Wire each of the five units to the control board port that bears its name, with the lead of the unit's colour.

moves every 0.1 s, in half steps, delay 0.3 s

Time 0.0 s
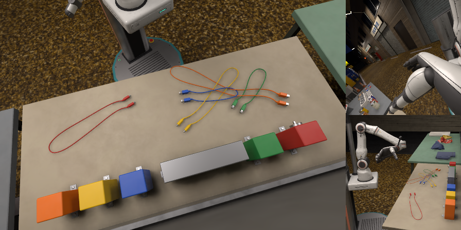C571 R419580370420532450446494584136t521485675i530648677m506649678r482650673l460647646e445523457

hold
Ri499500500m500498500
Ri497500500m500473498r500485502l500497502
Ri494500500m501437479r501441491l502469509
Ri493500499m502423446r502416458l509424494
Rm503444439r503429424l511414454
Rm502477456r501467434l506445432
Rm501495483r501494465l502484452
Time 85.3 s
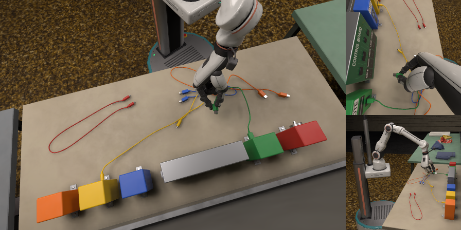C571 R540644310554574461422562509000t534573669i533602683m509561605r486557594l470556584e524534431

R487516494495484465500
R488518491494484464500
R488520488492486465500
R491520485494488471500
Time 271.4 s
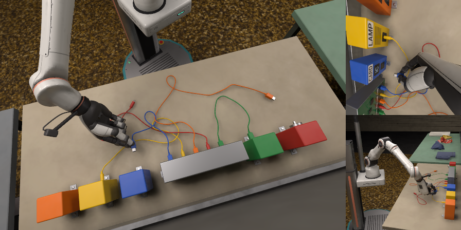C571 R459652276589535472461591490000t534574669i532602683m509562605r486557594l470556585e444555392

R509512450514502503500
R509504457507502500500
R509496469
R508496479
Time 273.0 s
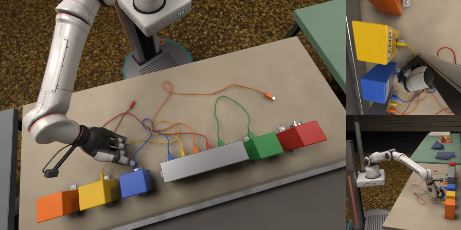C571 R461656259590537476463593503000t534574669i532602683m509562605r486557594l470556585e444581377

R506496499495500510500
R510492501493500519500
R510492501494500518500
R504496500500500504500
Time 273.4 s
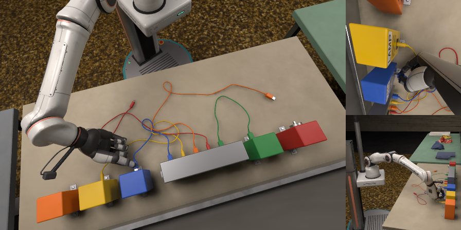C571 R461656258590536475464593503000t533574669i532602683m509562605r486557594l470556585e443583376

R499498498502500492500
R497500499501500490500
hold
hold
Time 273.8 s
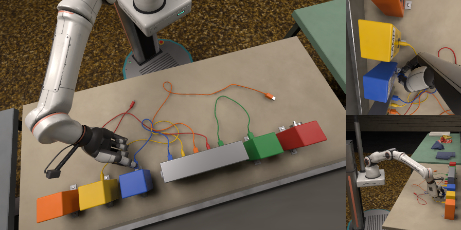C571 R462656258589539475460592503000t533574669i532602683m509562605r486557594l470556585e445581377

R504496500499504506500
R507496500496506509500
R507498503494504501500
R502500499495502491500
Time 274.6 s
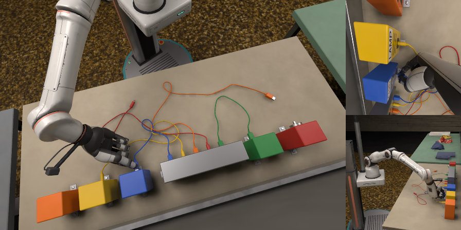C571 R462656257590535473464593503000t532574669i532602683m509562605r486557594l470556585e444581377

R511494498496502509500
R507498500490500504500
hold
Rt507507497
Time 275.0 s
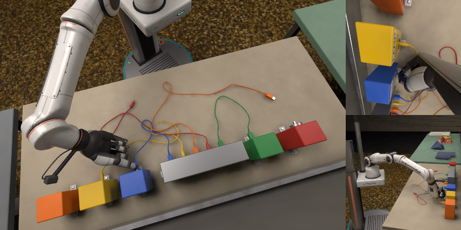C571 R462656256589539474461592506000t533575669i532603683m509562605r486557594l470556585e445585375

R503496501498500501500t506511495
Rt504514493
Rt500515493
hold
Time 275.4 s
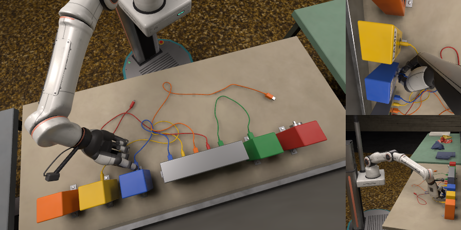C571 R462656256589538474461592503000t536575669i532603683m509562605r486557594l470556585e445582376

hold
hold
hold
R499498503501500497500
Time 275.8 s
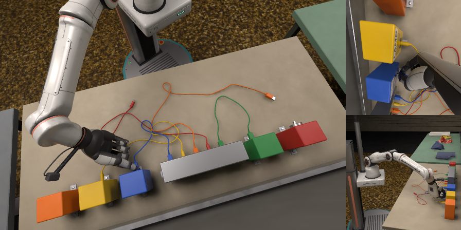C571 R463656256588538474461592503000t534578668i533606683m509562605r486557594l470556585e445582376

R500498500501500494500
R499498498500500500500
R502498499
R503498501499500503500
R503498501
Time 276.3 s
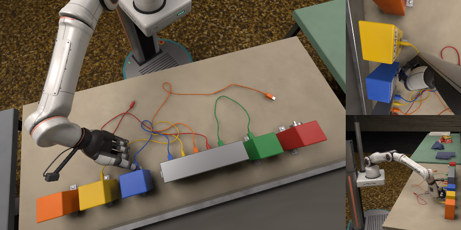C571 R462656256589537474463593503000t534579668i533606683m509562605r486557594l470556585e444584376

hold
hold
Rt509472510i499509499
Rt509456513i498509499
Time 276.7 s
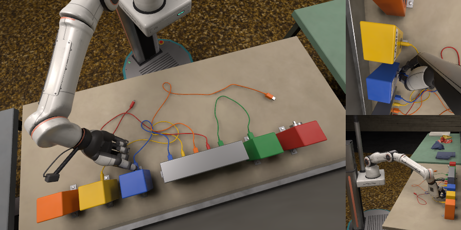C571 R462656256588538474461592503000t533579668i533606683m509562605r486557594l470556585e445584376

Rt508452512i497509499
Rt510454506i500505499
Rt512462504i502504500
Rt512474502i504503500
Rt512491500i505503501
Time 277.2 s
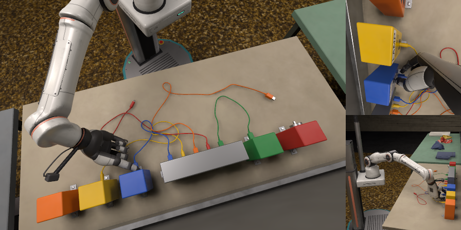C571 R461657256588539474461592504007t536559676i530613682m509562605r486557594l470556585e444584376

Rt510504497i504501501
Rt509512495i501499501
Rt509519492i498498500
Rt509525490i497499500
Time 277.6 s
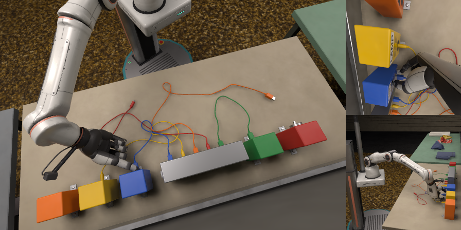C571 R460657257588539473461592504014t537553677i534615682m509562605r486557594l470556585e444583376

Rt509526488
R500500496t508518492
R490496499t505501500
R477496500t503486506
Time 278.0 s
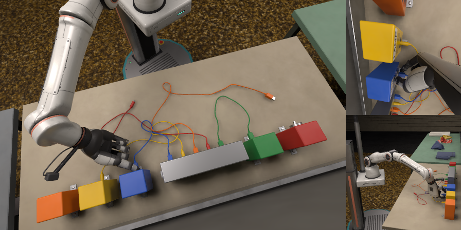C571 R463656256589538474461592503000t540576668i533614683m509562605r486557594l470556585e445583376

R465496500t501469511
R463492504t498462512
R477490505t496461509
Rt496471504
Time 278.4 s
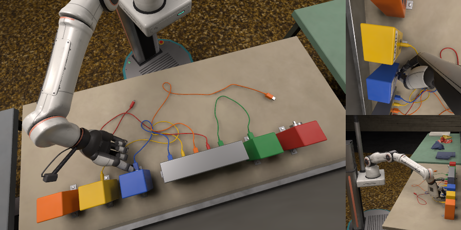C571 R459656256588539474461592504000t541575669i533614683m509562605r486557594l470556585e443586375

Rt497494500
Rt500525494
R501494502498500501500t496505499i490521496
R499484503499500506500t486460498i489517496
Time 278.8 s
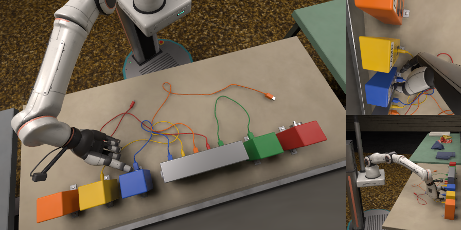C571 R455655256589538474461592503034t535533680i533614683m509562605r486557594l470556585e441586376

R500472504497498511500t486456500i490509496
R506472506494498520500t491476498i497495498
R510480505490498530500t497505498i499491499
R514488508491496534500t500511499i500489500
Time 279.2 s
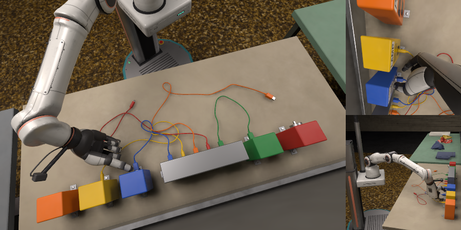C571 R455653256588541474459591502052t527523679i523630679m509562605r486557594l470556585e442583376

R512496509491496534500t500511494i500488498
R512500509491498534500t500511487i500488492
R514500508489498535500t500508486i501488484
R514500508489496535500i502488481
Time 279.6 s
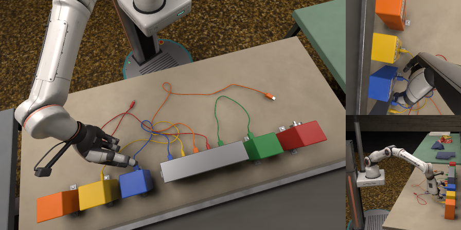C571 R456650257579554473443582496054t521516677i521621678m509562605r486557594l470556585e448571380

R512502509491496534500t501504490i502490487
R511504507491498534500t502509492i502490494
R511504507488498533500t502513494
R511504507488498533500i500495500
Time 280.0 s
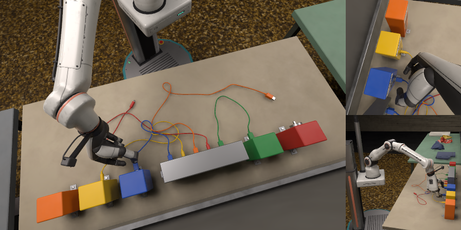C571 R458652258562572469422562487032t522528662i523601659m509562605r486557594l470556585e458558386

R510504508488498533500i500496500
R509506506488498533500t500502500
R510506505488498533500
R510510505488498533500t500498500i500499500
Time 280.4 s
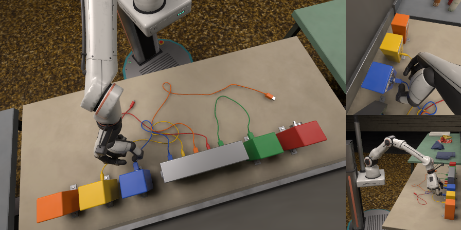C571 R459654258546581464411542481016t524540655i524593656m509562605r486557594l470556585e463554389

R508512505487498532500t501502498i501495498m500500499r500500499l501500499
R505516504487498529500t500501500i500499500m499500500r499500500l501500500
R502520503490498522500t501504499i501496499m500500499r500500499l500500499
R501526502494500513500t500500501i500502501m500500501r500500501l500500501
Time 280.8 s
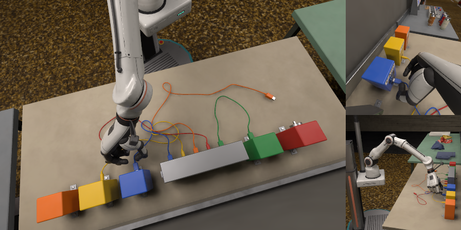C571 R461657259524587457404515476014t524541655i525591656m509562605r486557594l470556585e471552392

R500530500
R499526503i499503501
R499514503
hold
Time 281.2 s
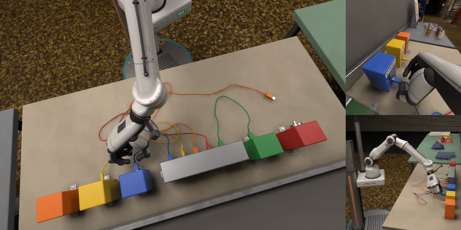C571 R461661259513587452403500474009t525544654i525588656m509561604r486557593l470556584e473553390

hold
hold
Rt500506500i501495500
hold
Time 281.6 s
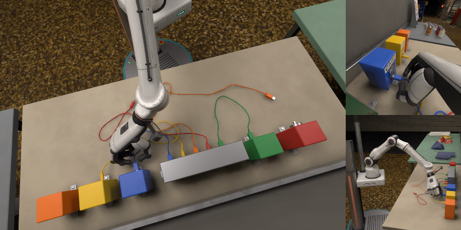C571 R461665259513587452403500474012t525543655i525591657m509561605r486557594l470556585e473555389

Ri501495500
Rt500502500i500495500
Rt500501500i500495500
Rt500502500i500495500
Rt500503500i501495500
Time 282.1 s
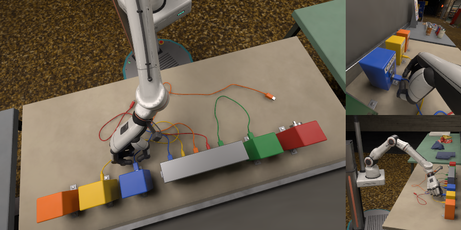C571 R461665259513587452403500474004t525548655i526586657m509561605r486557594l470556585e473555389

Rt500504500i501495500
Rt500504500i500498500
Rt501508495i502490494m500500498r500500498l500500498
Rt502518490i503481488m500500495r500500496l501500496
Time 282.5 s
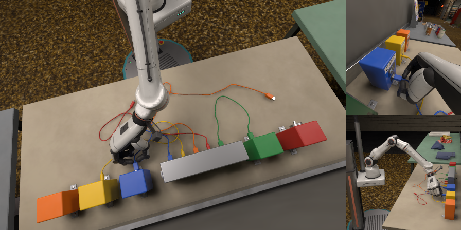C571 R461665259513587452403500474000t525551655i526580657m509561605r486557594l470556585e473555389

Rt504526484i506474481r500500496
R502496496500502500500i503474482m500500495r500500496l501501496
R508496490500506500500m500500495r500500496l501501496
R506496487500510500500r500500496
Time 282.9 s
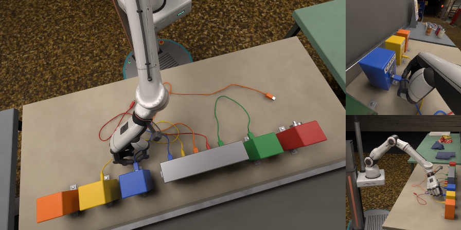C571 R460665259513587452403500475000t525551655i532581658m509561602r486557591l470556582e473555389

R508494483498510501500m500500496r500501496l500501497
R511492479498508501500t508526485m500500496r500501496l500501497
R513492480499506498500
R513494483499504498500t507525485m500500496r499501496l500501497
